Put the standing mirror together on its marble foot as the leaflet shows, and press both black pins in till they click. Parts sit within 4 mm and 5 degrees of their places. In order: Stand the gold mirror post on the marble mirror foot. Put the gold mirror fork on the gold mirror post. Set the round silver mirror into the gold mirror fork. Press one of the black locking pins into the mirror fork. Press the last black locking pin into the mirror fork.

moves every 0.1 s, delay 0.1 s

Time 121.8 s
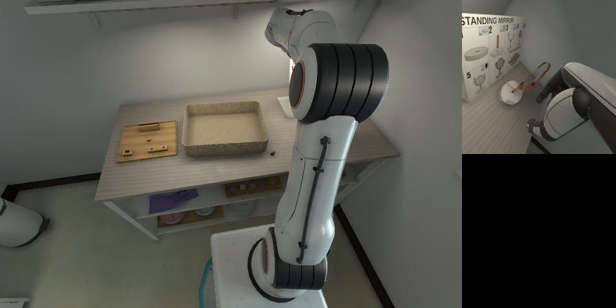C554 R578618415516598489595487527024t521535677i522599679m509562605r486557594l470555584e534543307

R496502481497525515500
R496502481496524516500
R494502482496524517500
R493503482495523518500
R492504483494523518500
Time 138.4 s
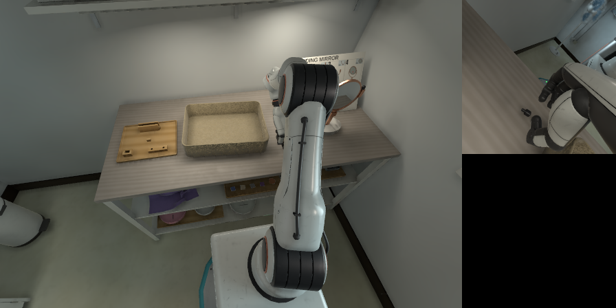C554 R565676396502600501545500411020t523535655i524592657m509561605r486557593l470556585e537563333

Rt501499500i500499500
Ri500499500
Rt501506498i500497499m500500498r499501498l501500498
Rt500502499i500500499m499500500r499500500l501500500
Rt500502500i500501500r500500501
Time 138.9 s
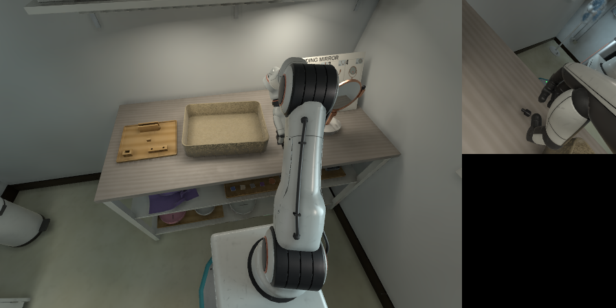C554 R565676396502600501545500411015t524540655i525590656m509561605r486557593l470556584e537563333

Rl500500501
hold
hold
R500507499500501500500
R501514499
R502517500500501500500
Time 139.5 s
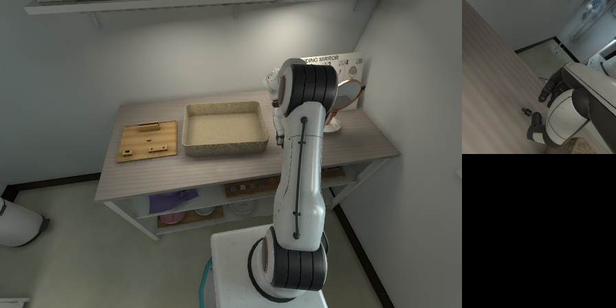C554 R565678396502600501544500410013t524541655i525591656m508561605r486557594l470556585e537563333

R502515500500501500500
R501513499
R500510499
R500509498
R500509499
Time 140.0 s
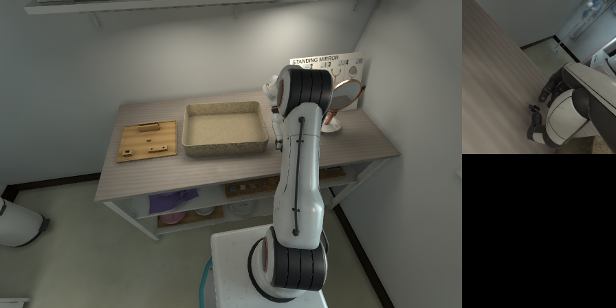C554 R565685396502600501543500410013t524541655i525591656m508561605r486557594l470556585e538568337

R500505499
hold
hold
hold
hold
R500501500
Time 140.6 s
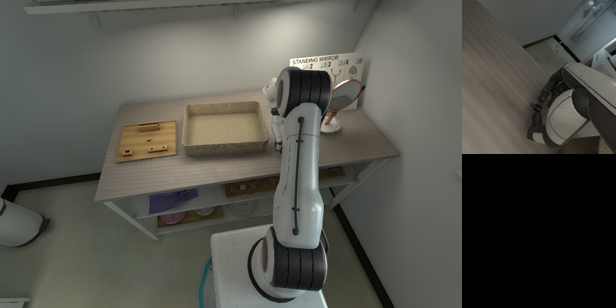C554 R565688396502600501543500410013t524541655i525591656m508561605r486557594l470556585e538569337

R500503500500501501500
R500505500
R501505499500500500500
R500499499i499501501
hold
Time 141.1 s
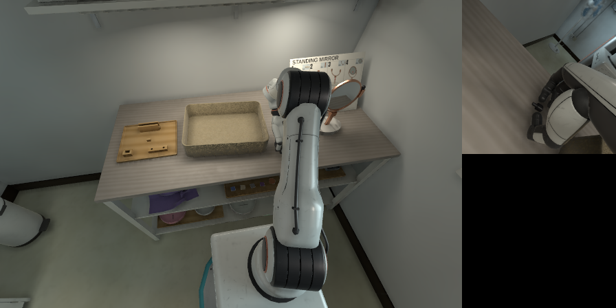C554 R565689396501600501543500410013t524542654i525591655m508561605r486557594l470556585e538570338

hold
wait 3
Rt500505500i500496501
hold
Rt500504500i501495500
R500500500t500503500i501494500m500501501
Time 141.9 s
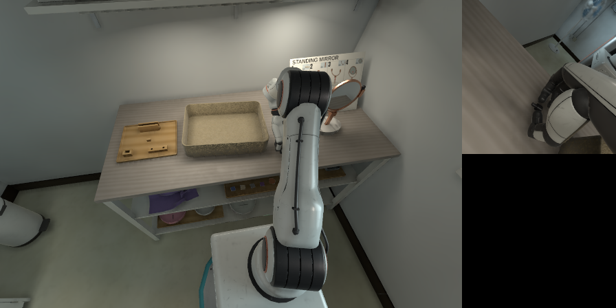C554 R565688396501600501543500410008t524546655i525589657m508561605r486557594l470556585e538569338

hold
Rt500502500i500495500
Rt500503500i500495500
Rt500503500i500495500
Rt500500499i500499499
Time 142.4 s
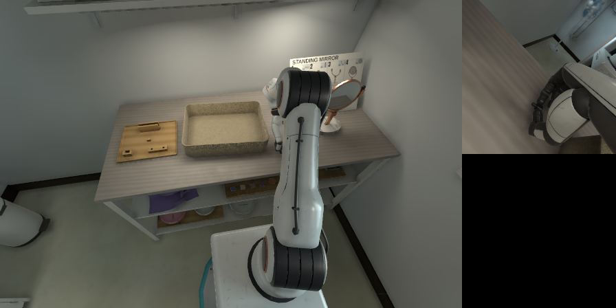C554 R565688396501600501543500410002t524549655i526582657m509562605r486557594l470556585e538569338

Rt501502498i501497498m500500497r500500497l500500497
Rm500499495r500500496l501500496
R500500499t500504499i500496499m500500495r500500496l501501496
Rm500500495r500500496l501501496
R500500499m500500496r500500496
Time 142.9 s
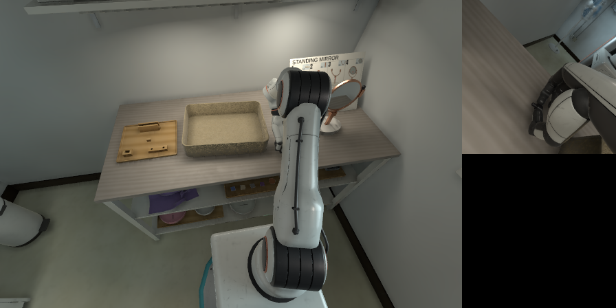C554 R565689396501600501543500410001t524549654i526581656m509562600r486557589l470556580e538569338

R500501499m500500496r500501496l500501497
Rm500500496r500501496l500501497
hold
Rm500501497r499501497l500501498
hold
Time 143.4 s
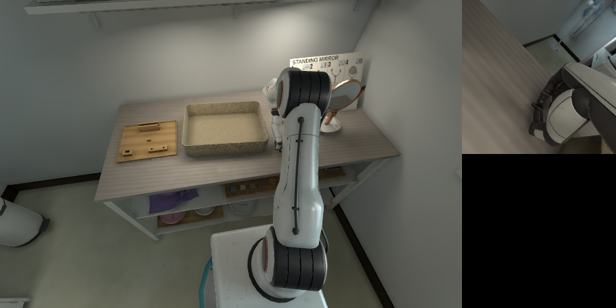C554 R565689396501600501543500410001t524549655i526581656m509562594r486558584l470558576e538569338

R500499499m500501498r499502499l500501499
R500498499
R500497499
R500494499
R500492499
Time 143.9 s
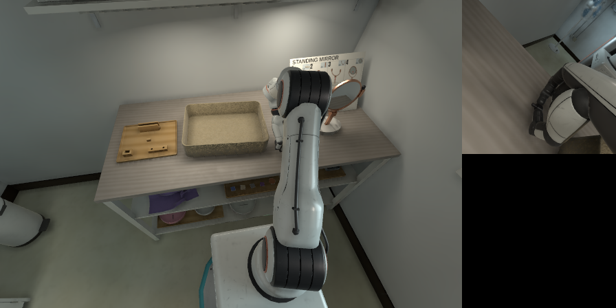C554 R565688396501600501543500410002t524549655i526581657m509563591r486560582l469559574e538569338

R500490500
R500490500
R500490500
R500490499
R500489499
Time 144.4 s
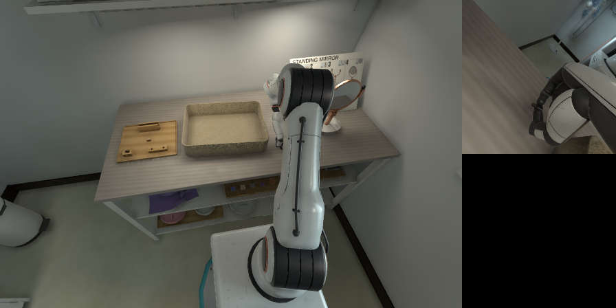C554 R565683396501600501543500410002t524549655i526581657m509563591r486560582l469559574e538567336

R500491499
R500494499
hold
hold
hold
hold
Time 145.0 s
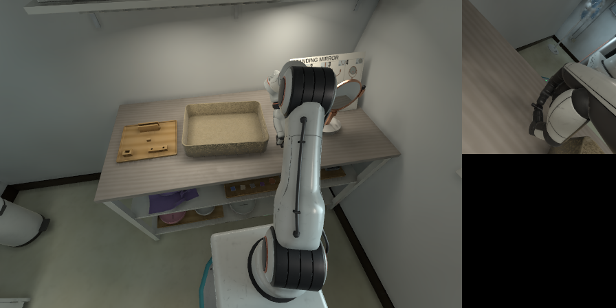C554 R565680396501600501543500410002t524549655i526581657m509563591r486560582l469559574e538565335

hold
R501500500
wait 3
R500489499
R501479500500499500500
R504471501500494502500
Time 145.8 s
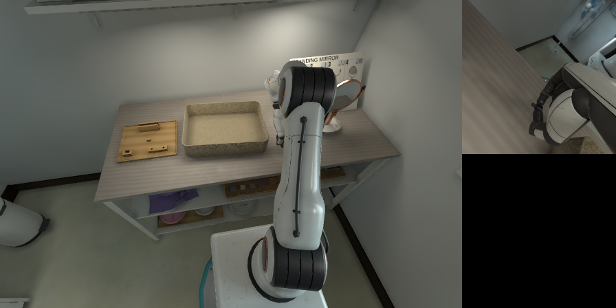C554 R565680396501600500543500410002t524549655i526581657m509563591r486560582l469559574e538565335

R507469502498488504500
R512468504496481506500
R515472506493476507500
R516475508491473507500
R514478508490473505500
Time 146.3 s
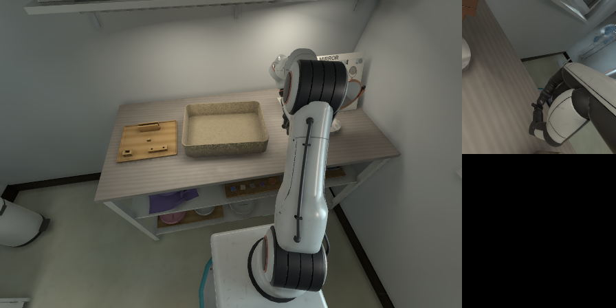C554 R570662398493600494566500425002t524549655i526581657m509563591r486560582l469559574e539559330

R513480509488473504500
R512482509487474503500
R511484509486474501500
R509486509485474499500
R508486510484474498500
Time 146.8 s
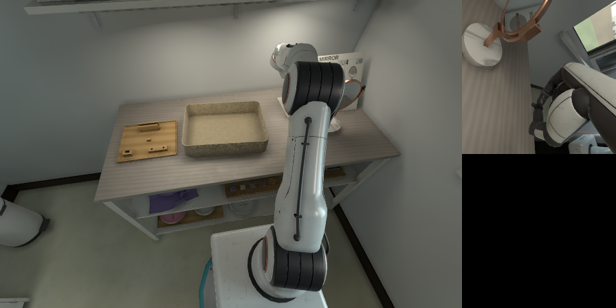C554 R577651402496594467594493467002t524549655i526581657m509563591r486560582l469559574e538561331

R508486510484475497500
R508486510484476496500
R507486510483476494500
R506487510483477492500
R505488510483477492500
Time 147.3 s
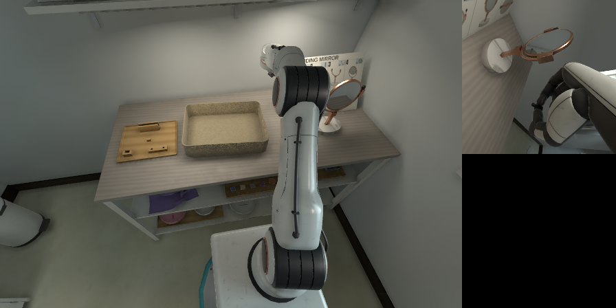C554 R583642406523579442597484517002t524549655i526581657m509563591r486560582l469559574e534565335

R506488509483478491500
R507487509483477489500
R507487510484477489500
R507486510485477488500
R508486509485478487500t502504498r500501499
